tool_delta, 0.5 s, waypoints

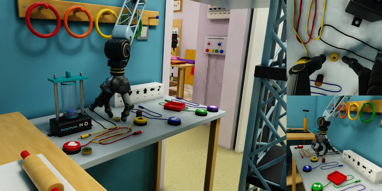R -105 340 975, -1 100 1, -83 -1 55, 48, tips 0 -37 176, 30 123 158, 0 34 178, -30 125 157. Camera 370, 1 25 97, 100 -3 0

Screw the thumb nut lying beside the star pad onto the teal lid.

R500500507500500500463t500515498i500499500m500483498r500497501
